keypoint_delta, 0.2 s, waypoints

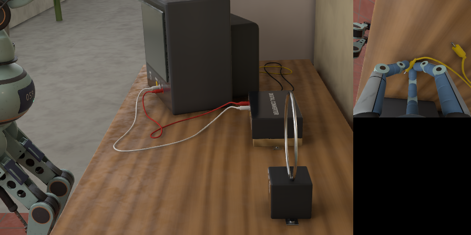R -85 554 2020, 0 100 0, 99 0 -11, 8, tips 0 -15 145, 8 7 143, -8 6 143. Base. Camera 569, -2 35 94, 100 6 0

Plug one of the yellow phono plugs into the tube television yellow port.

R503501493508500496493500504t500505498i498497498m503497498 B500500500
